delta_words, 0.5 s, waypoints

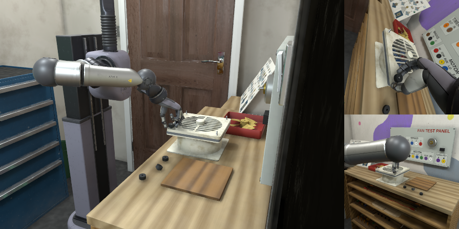R -3 356 915, -1 100 0, 94 1 35, 26, tips 12 20 104, 20 59 105, 6 59 105, -8 34 55. Base. Camera 463, 0 33 94, 100 0 0

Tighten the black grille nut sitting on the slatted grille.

R right 1 ccw 66 tipright 1t499500500i500500500m499499500r500500499 B500500500
